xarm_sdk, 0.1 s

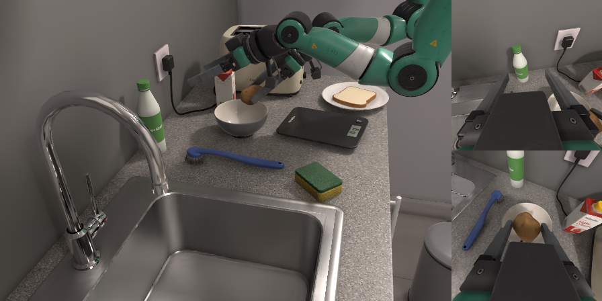R 446 26 120, 71 28 -65, 37 -93 0, 62. L 535 159 222, 88 -6 -47, -7 -100 0, 80. Base. Camera 193 984 577, 28 -79 -54, -95 -30 -6
right.set_servo_cartesian([446.2, 26.3, 120.5, -179.8, -49.6, 21.3])
right.set_gripper_position(657)
left.set_servo_cartesian([535.1, 158.7, 222.1, -179.9, -62.2, -4.3])
left.set_gripper_position(850)
base.move(0.0, 0.0, 0.0)

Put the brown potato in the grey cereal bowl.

right.set_servo_cartesian([470.4, 34.6, 117.6, -179.8, -49.0, 20.3])
right.set_gripper_position(638)
left.set_servo_cartesian([535.0, 158.6, 221.8, -180.0, -62.2, -4.3])
